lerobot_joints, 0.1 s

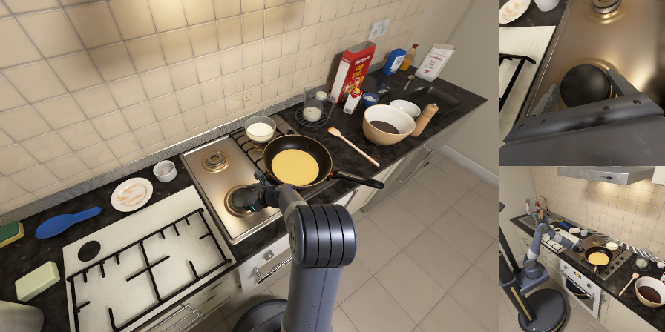R joints 27 33 99 73 42 67, 564 -97 34, 66 39 -65, 50 -86 0, 93. Torso joints 467. Base. Camera 143 89 792, 56 -29 -78, -47 -88 -1
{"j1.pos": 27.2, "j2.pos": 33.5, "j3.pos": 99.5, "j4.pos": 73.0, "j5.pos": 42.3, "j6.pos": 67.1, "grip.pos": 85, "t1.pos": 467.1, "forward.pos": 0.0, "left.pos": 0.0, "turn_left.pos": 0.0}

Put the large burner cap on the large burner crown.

{"j1.pos": 27.1, "j2.pos": 33.6, "j3.pos": 99.4, "j4.pos": 73.0, "j5.pos": 42.2, "j6.pos": 67.2, "grip.pos": 96, "t1.pos": 467.1, "forward.pos": 0.0, "left.pos": 0.0, "turn_left.pos": 0.0}
